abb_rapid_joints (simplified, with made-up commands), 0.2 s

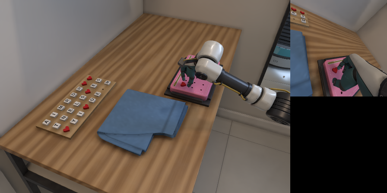R joints 35 49 82 16 -89 48, 500 -632 82, 1 -1 -100, 49 -87 1, 18, tips 15 24 124, 15 71 126, 7 43 74, -10 40 66, -21 39 59. Torso joints 259. Base. Camera 550 219 710, 11 -75 -65, -99 -15 0
MoveAbsJ [35.2,49.4,81.6,16.4,-88.6,47.8], v10, fine, tool0;
g_MoveTo 18.0;
Set_thumb [15.3,24.1,124.0];
Set_index [15.0,70.8,126.0];
Set_middle [6.5,43.4,74.1];
Set_ring [-10.1,40.5,65.7];
Set_little [-21.5,39.2,59.3];
Set_torso [258.6];
Set_base [0.0,0.0,0.0];

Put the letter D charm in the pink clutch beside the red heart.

MoveAbsJ [41.5,45.6,78.1,14.4,-88.3,40.0], v150, fine, tool0;
g_MoveTo 17.5;
Set_thumb [15.5,24.5,124.0];
Set_index [15.2,69.8,125.0];
Set_middle [6.5,43.5,74.2];
Set_ring [-10.2,40.9,65.2];
Set_little [-21.2,39.3,59.3];
Set_base [-0.1,0.1,0.0];
